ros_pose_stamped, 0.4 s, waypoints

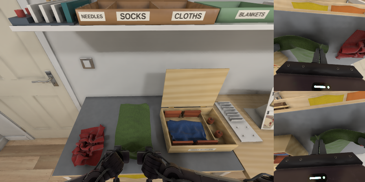R 374 -56 876, 52 0 -85, 0 100 0, 2. L 378 91 879, 53 0 -85, 0 100 0, 2. Base. Head 0 42. Camera 137 0 1547, 74 0 -67, 0 -100 0
right_pose: {position: {x: 0.3739, y: -0.0563, z: 0.8763}, orientation: {x: -0.001, y: 0.963, z: 0.002, w: 0.270}}
right_gripper: {position: 0.0022}
left_pose: {position: {x: 0.3782, y: 0.0910, z: 0.8790}, orientation: {x: -0.001, y: 0.962, z: 0.001, w: 0.273}}
left_gripper: {position: 0.0022}
base: {forward: 0.0000, left: 0.0000, turn_left: 0.000}
head: {pan: -0.001, tilt: 0.734}

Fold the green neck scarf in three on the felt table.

right_pose: {position: {x: 0.4140, y: -0.0562, z: 0.9117}, orientation: {x: -0.001, y: 0.953, z: 0.002, w: 0.304}}
right_gripper: {position: 0.0000}
left_pose: {position: {x: 0.4178, y: 0.0912, z: 0.9144}, orientation: {x: -0.002, y: 0.952, z: 0.000, w: 0.306}}
left_gripper: {position: 0.0000}
